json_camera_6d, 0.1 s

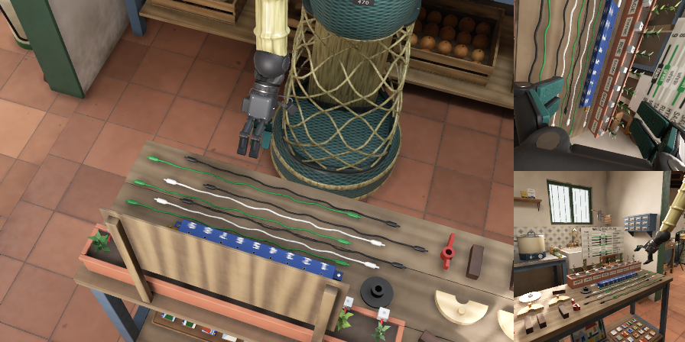R -9 -50 1530, -19 94 26, -24 21 -95, 112. Base. Camera 2308, 0 -52 -85
{"arm": {"position": [-0.009, -0.050, 1.530], "rotation": [0.951, 0.248, -0.187, -0.242, 0.215, -0.946], "gripper": 0.112}, "base": [0.000, 0.000, 0.000]}

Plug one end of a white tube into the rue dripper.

{"arm": {"position": [0.022, -0.042, 1.530], "rotation": [0.872, 0.255, -0.418, -0.448, 0.070, -0.891], "gripper": 0.112}, "base": [0.000, 0.000, 0.000]}
